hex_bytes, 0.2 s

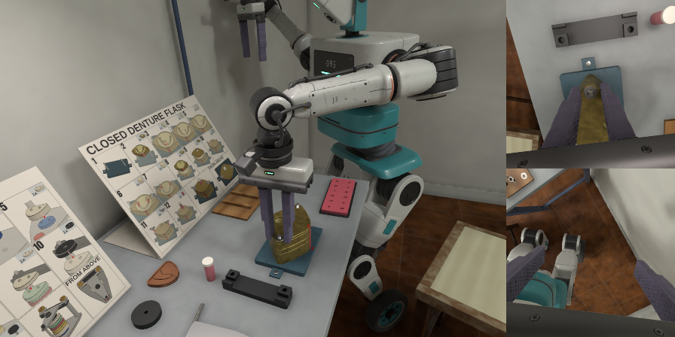R -11 161 1182, 0 100 0, -41 0 91, 128. L 14 411 498, 0 100 0, -90 0 43, 28. Base. Camera 497, -4 46 89, 100 9 0

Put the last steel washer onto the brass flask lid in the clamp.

8008008008008008000007B783478E7FF80081BC7F800800800
